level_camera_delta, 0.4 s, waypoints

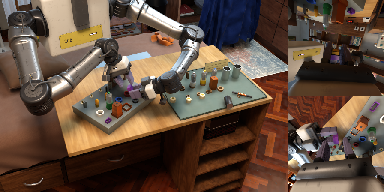R -63 804 1105, 43 90 -7, -89 44 14, 40. L -32 857 1101, -89 43 15, -16 0 -99, 25. Base. Camera 1829, 1 62 78, 100 -1 0

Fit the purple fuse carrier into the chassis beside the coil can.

R512525499500500500500 L500500500500500500475
